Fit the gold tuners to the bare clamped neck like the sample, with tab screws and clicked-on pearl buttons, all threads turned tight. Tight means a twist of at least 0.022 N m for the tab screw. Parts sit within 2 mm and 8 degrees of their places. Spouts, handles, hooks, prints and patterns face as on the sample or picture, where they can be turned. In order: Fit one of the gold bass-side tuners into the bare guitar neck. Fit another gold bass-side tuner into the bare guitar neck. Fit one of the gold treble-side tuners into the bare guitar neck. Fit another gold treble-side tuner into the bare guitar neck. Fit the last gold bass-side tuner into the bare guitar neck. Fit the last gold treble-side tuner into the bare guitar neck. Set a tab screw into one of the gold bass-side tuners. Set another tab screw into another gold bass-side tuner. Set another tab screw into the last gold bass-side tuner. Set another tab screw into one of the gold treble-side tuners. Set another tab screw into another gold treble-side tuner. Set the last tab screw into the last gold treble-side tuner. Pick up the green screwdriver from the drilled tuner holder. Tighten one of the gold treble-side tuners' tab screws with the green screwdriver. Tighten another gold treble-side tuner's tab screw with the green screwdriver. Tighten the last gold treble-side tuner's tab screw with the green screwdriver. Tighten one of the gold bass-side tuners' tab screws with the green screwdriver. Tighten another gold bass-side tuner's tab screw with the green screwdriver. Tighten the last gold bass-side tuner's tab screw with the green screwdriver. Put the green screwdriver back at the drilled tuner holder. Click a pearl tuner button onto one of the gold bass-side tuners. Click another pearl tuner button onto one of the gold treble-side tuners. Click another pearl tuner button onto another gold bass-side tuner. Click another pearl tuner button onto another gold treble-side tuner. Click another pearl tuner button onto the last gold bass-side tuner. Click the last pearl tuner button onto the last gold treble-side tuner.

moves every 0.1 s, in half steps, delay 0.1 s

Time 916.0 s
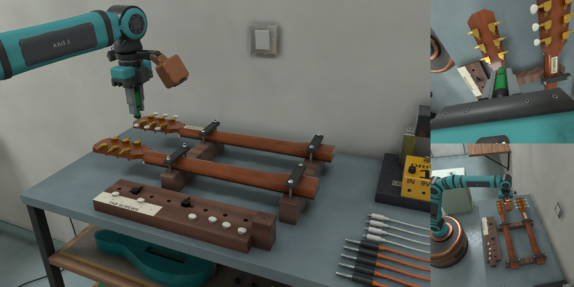C525 R444589503500600499532501595020

R497496500500372500500
R497498500500372500500
R497498500500372500500
R497498500503370500500
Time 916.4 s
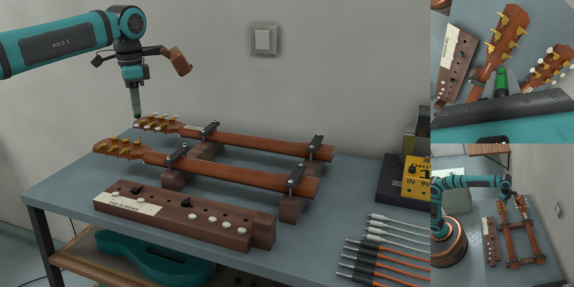C525 R444589503500600499451501587020

R496496498503370500500
R496496498500370500500
R496496498500372500500
R497498500500372500500
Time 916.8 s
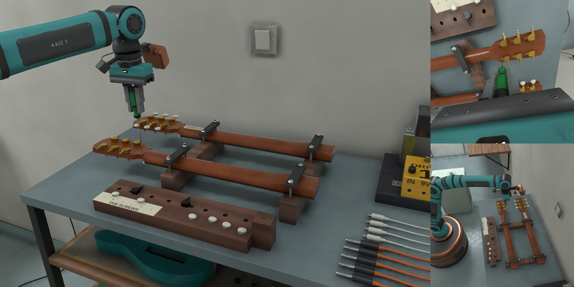C525 R443589503501600500403501522020

R497498500500372500500
R497496500500370500500
R496496498499370501500
R496496498499370501500
